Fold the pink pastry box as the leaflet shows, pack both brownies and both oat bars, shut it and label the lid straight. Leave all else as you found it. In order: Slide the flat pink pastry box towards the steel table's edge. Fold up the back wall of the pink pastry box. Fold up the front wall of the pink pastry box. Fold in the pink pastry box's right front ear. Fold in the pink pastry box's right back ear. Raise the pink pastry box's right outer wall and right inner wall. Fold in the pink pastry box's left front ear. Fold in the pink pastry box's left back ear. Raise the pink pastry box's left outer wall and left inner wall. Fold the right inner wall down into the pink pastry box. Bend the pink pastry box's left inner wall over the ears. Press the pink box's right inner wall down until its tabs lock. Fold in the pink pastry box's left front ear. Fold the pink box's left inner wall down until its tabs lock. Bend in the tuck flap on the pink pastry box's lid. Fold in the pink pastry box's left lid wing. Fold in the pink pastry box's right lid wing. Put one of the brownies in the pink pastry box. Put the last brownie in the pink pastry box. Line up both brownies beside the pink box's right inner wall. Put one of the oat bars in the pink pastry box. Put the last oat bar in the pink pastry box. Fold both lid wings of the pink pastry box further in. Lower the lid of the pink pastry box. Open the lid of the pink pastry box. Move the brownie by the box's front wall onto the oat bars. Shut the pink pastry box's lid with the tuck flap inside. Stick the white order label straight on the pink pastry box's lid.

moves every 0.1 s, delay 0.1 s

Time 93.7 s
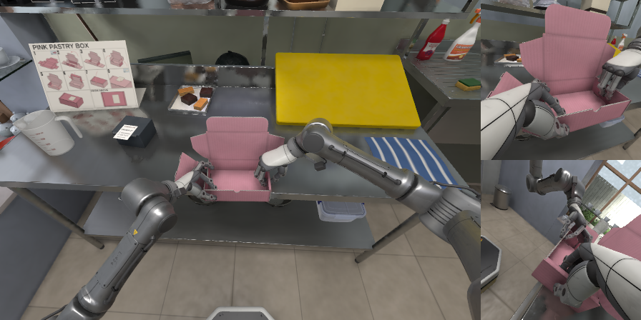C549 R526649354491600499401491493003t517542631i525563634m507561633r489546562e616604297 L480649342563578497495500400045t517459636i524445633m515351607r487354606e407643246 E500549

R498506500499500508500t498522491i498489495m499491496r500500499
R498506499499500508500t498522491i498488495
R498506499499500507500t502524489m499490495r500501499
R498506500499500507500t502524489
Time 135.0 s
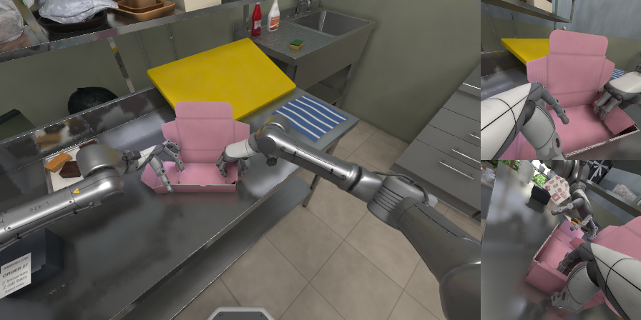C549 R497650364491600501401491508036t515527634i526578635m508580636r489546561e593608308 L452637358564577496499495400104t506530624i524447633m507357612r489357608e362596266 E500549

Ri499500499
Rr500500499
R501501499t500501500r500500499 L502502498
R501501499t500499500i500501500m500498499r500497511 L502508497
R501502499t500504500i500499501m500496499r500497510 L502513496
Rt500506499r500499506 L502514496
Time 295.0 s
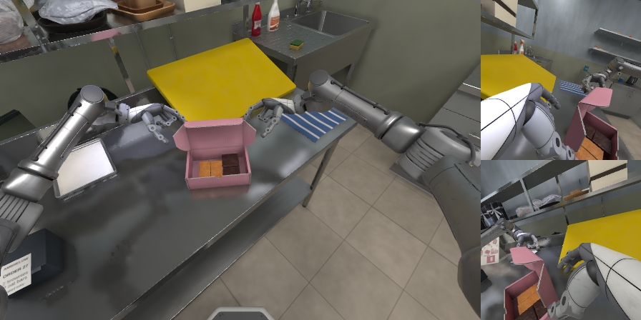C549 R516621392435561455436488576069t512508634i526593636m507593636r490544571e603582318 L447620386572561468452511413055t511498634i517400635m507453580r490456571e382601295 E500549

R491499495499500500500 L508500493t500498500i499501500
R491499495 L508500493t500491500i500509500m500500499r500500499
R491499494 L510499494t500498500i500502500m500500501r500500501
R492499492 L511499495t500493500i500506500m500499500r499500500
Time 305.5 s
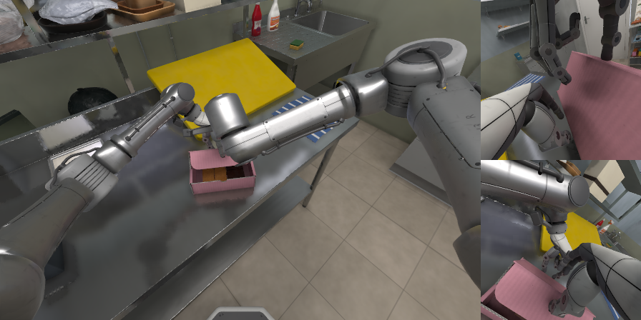C549 R487618365499600506486494599059t512513634i526589635m507588635r489543571e579547332 L483642386510598481401507484014t515471634i516428635m507453580r490457571e415599317 E500549

Rt500499500 L501499499
R500501498
Rt500499500
R500501499501500500500
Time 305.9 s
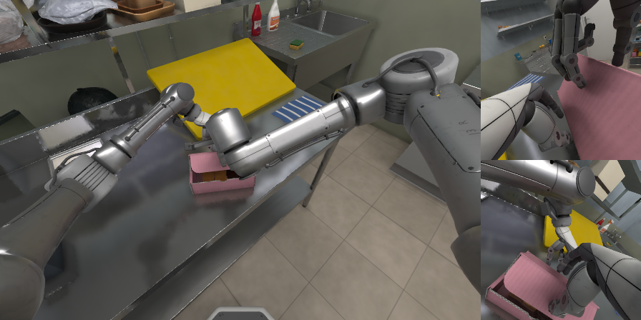C549 R488622361499600506486494599059t512513634i526589635m507588635r489543571e579550332 L483642386510598480401507484016t515472634i516426635m507453580r490457571e415599317 E500549

R500504500503500501500 L500499498
R500508501504500501500
R500512504500500500500
R499514508496500500500
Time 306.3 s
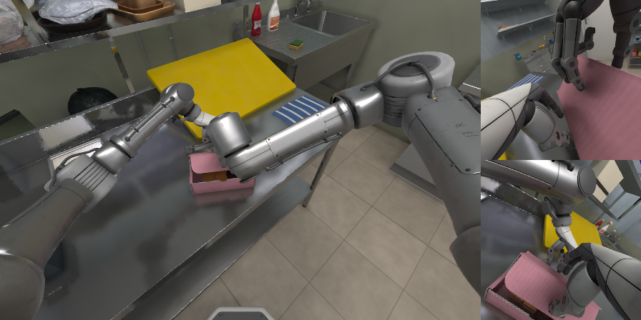C549 R487624362498600509486491599060t512512634i526589635m507588635r489543571e578552332 L483642386510598480401507484016t515472634i516426635m507453580r490457571e414599317 E500549

R499515505499500500500t500501499
R500515499505500501500
R501515495510500501500e498517499
R502513494512501502500t501504500
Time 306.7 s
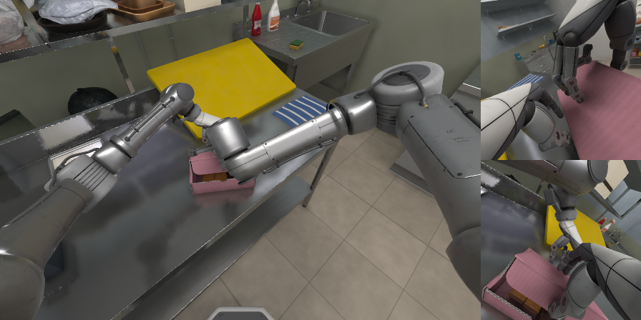C549 R487630363498600509486491599062t512510633i526589635m507588635r489543571e578557332 L483642386510598480401507484016t515472634i516426635m507453580r490457571e414599317 E500549

R502512493512500502500t501505500
R501511493512500502500
R501510494510500502500t501506501
R501509494507500501500
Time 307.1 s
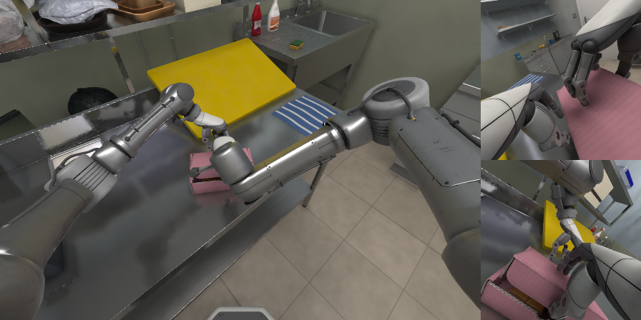C549 R487634362496597524486476596061t512511633i526589635m507588635r489543571e577564332 L483642386510598480401507484016t515472634i516426635m507453580r490457571e414599317 E500549

Rt501505501
hold
Rm499499501
hold
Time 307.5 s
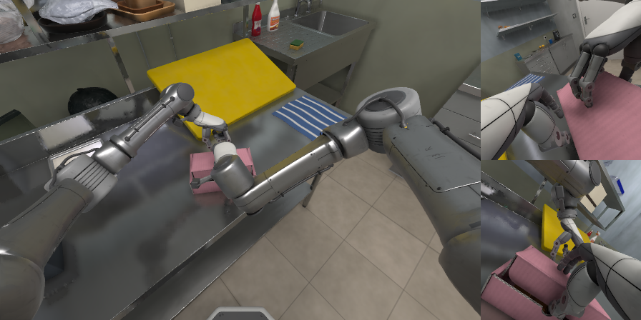C549 R487637361496595530486470594061t512513634i526589635m507590635r489543571e577568331 L483642386510598480401507484016t515472634i516426635m507453580r490457571e414599317 E500549

Rt500501500i499502500m499501501
R502500498494500499500t500498500i499505501m500504501
R502498496487500498500t500498500i499505500m500504500e503485502
R503497496483500498500t500498500i500504500e504482502
R502498497482500498500t500499499e503482502
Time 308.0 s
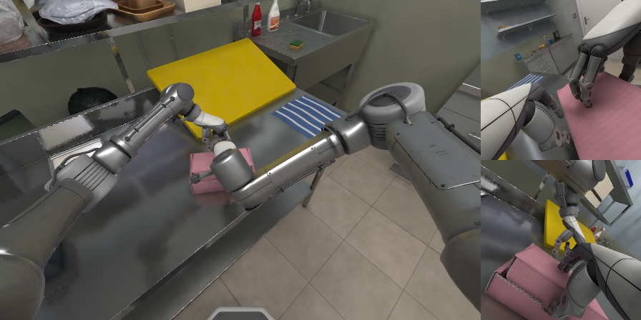C549 R488636359497598520486480597069t512510634i525595636m507596635r489543571e577565332 L483642386510598480401507484016t515472634i516426635m507453580r490457571e415599317 E500549

R502500497485500498500
R501501498488500498500t500498500i500499500
R501502497490500498500i500498500m499494500
R501502498492501499500m499493500
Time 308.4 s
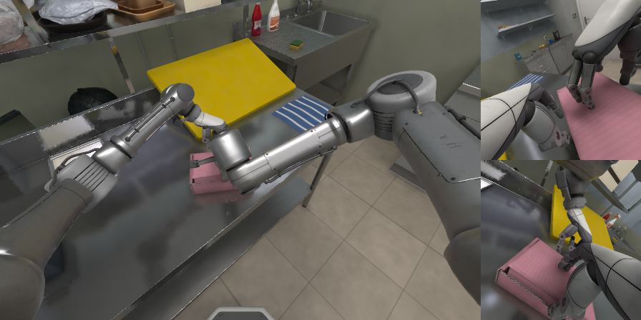C549 R488637358500600501485499599073t512508634i525595636m507599635r489543571e578560332 L483642386510598480401507484016t515472634i516426635m507453580r490457571e415599317 E500549

Rm500492501
R502504497497500500500i500498500m500490501
hold
Rm500488500
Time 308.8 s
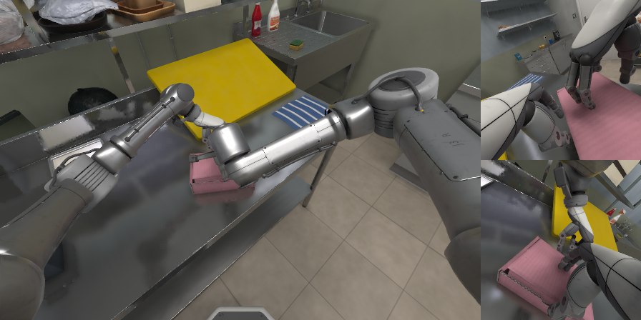C549 R488636358500600496485504599073t512508634i525594636m507599635r489543571e578558332 L483642386510598480401507484016t515472634i516426635m507453580r490457571e414599317 E500549

R501504496499500500500t500501500i500498500m500495500
R501504494505500501500t501504500i500495500m500494500 L500499499
R501503492513500502500e499511499 L499499500
R501502492518500502500t501504500
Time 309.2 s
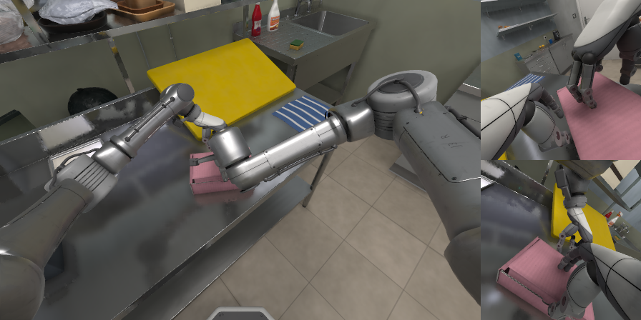C549 R488637357499600506485494599066t512511634i525591635m507595635r489543571e578561332 L483642386510597480401507484016t515472634i516426635m507453580r490457571e414599317 E500549

R500500494519500503500m500495500
R499499497515500503500i500499500m500499500
R499498501511500502500t500509500i500495500m500496500r500500499
R499496505506500501500t500501500i501500500r500500501
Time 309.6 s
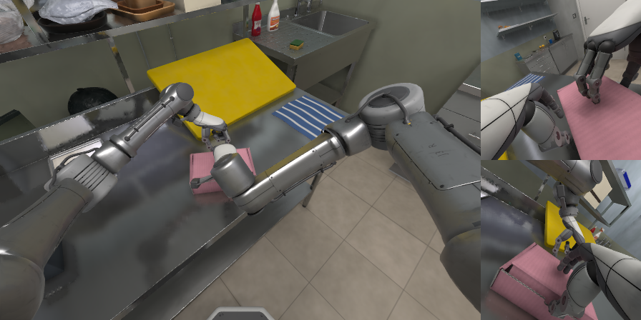C549 R488637357496597525486474596060t512513634i525588636m507592635r489543571e577566331 L483642386510598480401507484016t515472634i516426635m507453580r490457571e414599317 E500549

R499492508t500498500i500501500r500500501
R499486509501500500500
R500482508i500501500e500486502
R500481507e501485502
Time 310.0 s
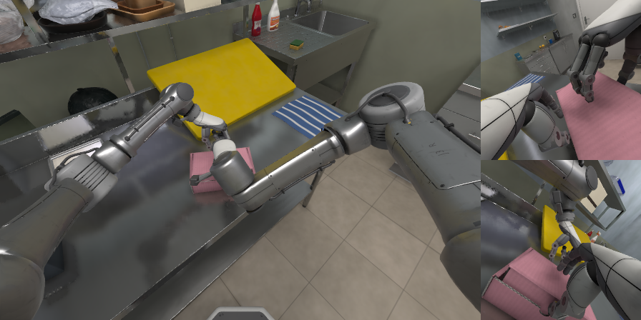C549 R487632361496596529486471595064t512508634i525588636m507589635r489543572e577564332 L483642386510598480401507484016t515472634i516426635m507453580r490457571e415599317 E500549

R500482507499500500500t501505500e500484502
R500483507497500500500t501507500 Lt500501501
R500484507495500500500t501508500
R500484508493500499500t501509500
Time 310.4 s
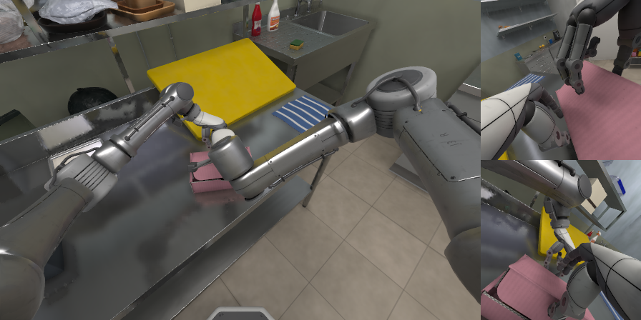C549 R487625364496597525486475596063t512509634i526589636m507589635r489543572e578557332 L483642387510598480401507484016t515472635i516426635m507453580r490457571e415599317 E500549

R499483508493500499500t501509500 Li500500501
R499482506493500499500t501509500
R500483501494500499500
R501480493496500499500e501482500
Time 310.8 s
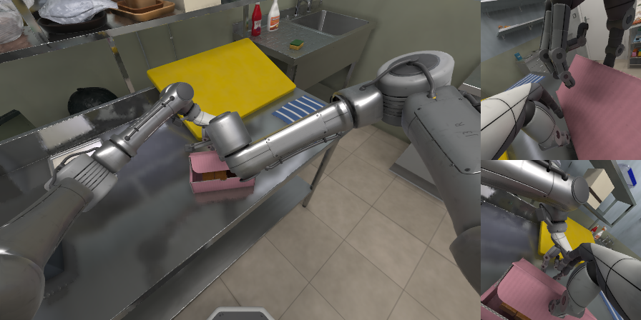C549 R487619366497599515486485598057t513516634i526589636m507589635r489543572e578550332 L483642386510598480401507484016t515472635i516426636m507453580r490457571e414599317 E500549

R503479486497500499500e501481499
R502484488t500498500 Lt500500499i500500499
Rt499495500
hold
